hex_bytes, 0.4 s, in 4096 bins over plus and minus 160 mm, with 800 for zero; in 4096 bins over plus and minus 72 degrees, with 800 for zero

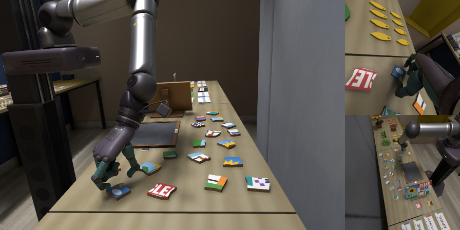R -147 299 489, 0 100 0, -67 1 -74, 31, tips 16 15 108, 16 78 108, 6 43 75, -10 40 66, -22 39 60. Base. Camera 319, -2 27 96, 100 7 0

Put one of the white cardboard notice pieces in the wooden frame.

8178308338067FF839AE6800800800800800800800800800800800800800800800800800800
